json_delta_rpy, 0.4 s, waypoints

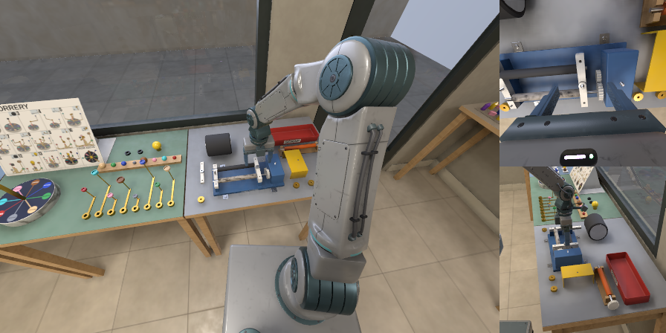R 494 130 106, -1 0 -100, 19 -98 0, 85. Base. Camera -1 152 695, 62 1 -79, 2 -100 0

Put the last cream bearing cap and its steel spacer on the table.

{"arm": {"position": {"x": -0.1, "y": 1.3, "z": -7.5}, "rotation": {"roll": 0.2, "pitch": 0.1, "yaw": 0.0}}, "base": {"forward": -0.2, "left": 0.0, "turn_left": 0.0}}
